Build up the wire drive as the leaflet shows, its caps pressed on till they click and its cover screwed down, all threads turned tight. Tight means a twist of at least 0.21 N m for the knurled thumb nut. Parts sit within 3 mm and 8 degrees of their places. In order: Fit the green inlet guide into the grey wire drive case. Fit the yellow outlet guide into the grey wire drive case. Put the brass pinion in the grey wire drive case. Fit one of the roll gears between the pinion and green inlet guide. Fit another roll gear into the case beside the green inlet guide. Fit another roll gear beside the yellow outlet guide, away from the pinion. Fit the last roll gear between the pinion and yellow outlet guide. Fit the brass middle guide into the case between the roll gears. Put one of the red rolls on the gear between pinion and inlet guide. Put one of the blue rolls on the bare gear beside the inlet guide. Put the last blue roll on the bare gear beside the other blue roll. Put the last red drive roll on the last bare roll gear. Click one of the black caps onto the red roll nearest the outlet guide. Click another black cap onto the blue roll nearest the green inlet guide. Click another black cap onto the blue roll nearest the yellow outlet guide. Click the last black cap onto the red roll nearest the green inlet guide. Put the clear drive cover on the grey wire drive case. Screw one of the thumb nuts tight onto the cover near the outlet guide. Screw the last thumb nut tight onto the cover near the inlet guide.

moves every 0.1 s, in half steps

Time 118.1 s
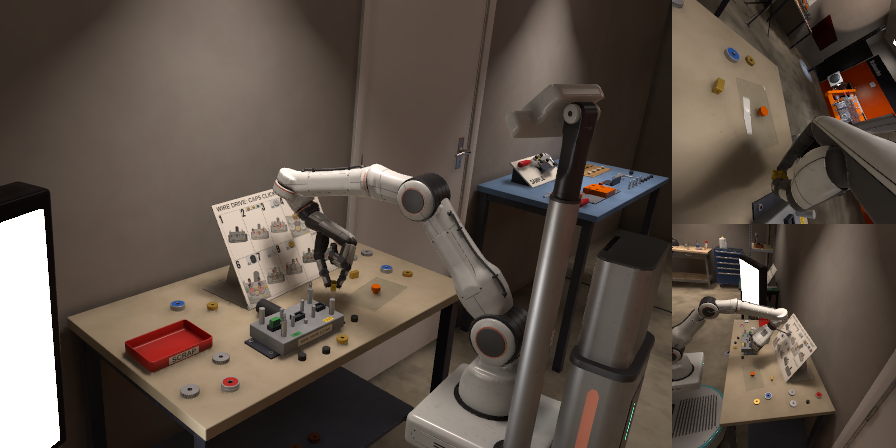C520 R510678629502592462600501508000t521551676i523581678m509564589r486561580l469559572e558601585

R498484492502446499500
R499484491502446499500
R499484491502446499500
R498482489503446501500
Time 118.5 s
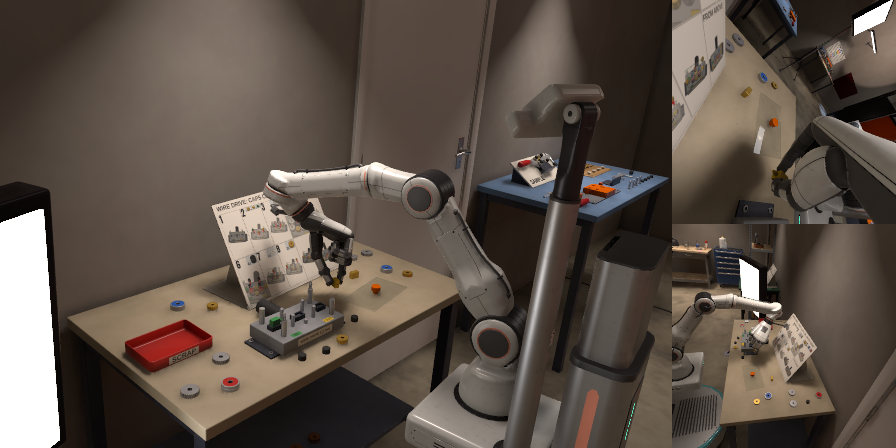C520 R510675627516592465590500543000t521551676i523581678m509564589r486561580l469559572e560596577

R500484488501448502500
R500484488501448502500
R500484488501446502500
R501484486501446502500
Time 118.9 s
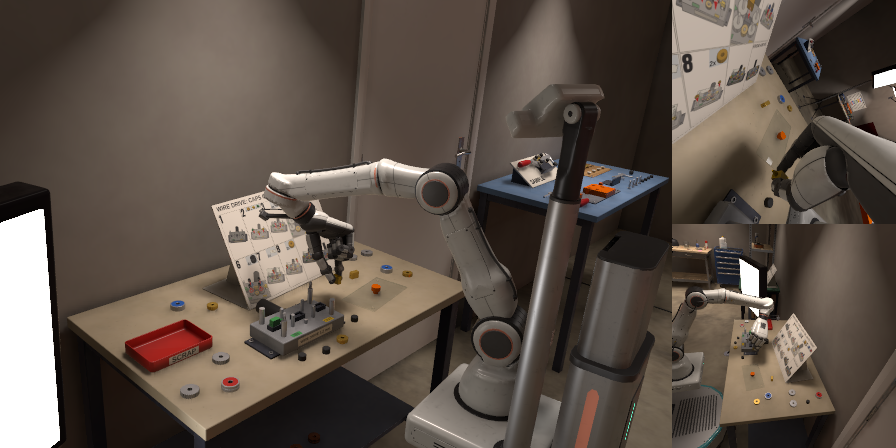C520 R511672625530592475562501578000t521551676i523581678m509564589r486561580l469559572e566590569

R501484486503446501500
R501486486502448503500
R503486485502448503500
R504484484501448502500
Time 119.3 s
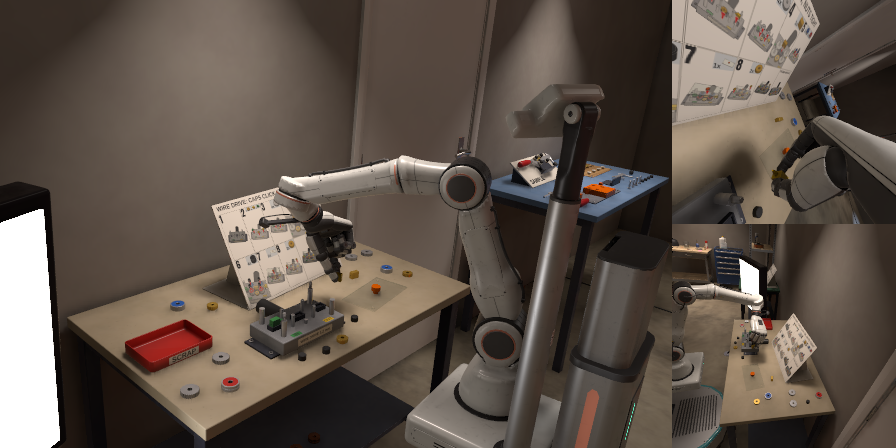C520 R511669623537592490526501597000t521551676i523581678m509564589r486561580l469559572e577584561

R503484482501448502500t504519494
R503486485501446502500
R503488485499448503500
R503488482499448503500
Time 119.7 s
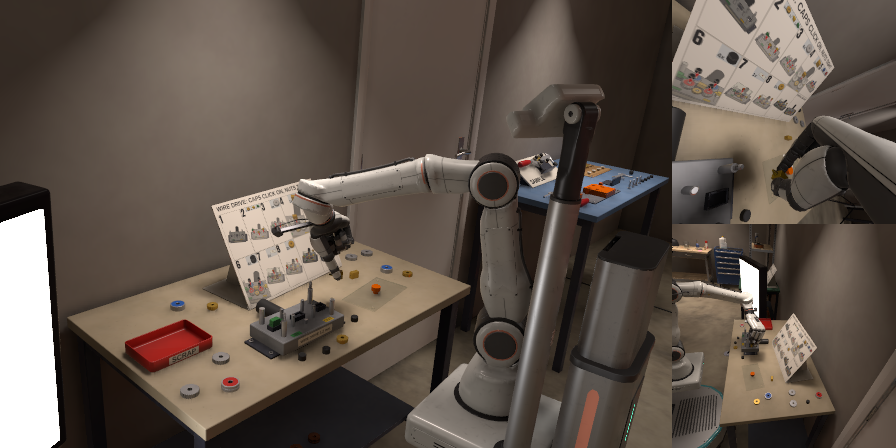C520 R511667621538592505486501599000t522552676i523581678m509564589r486561580l469559572e591580555

R503488482499446503500
R503488482499446503500
R504488484499448503500
R503488482500448504500
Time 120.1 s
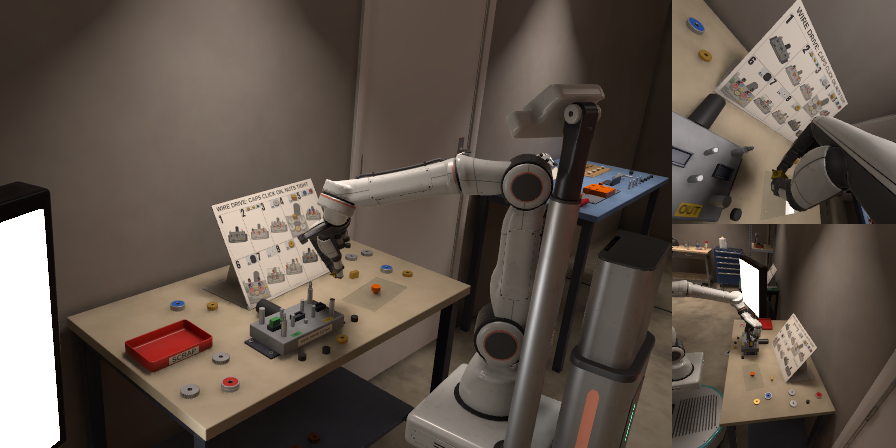C520 R511665618534592519447501585000t522552676i523581678m509564589r486561580l469559572e607579550

R502486476499450503500
R489492460499462503500
R464504438498482504500
R453526435t502516495i502485495
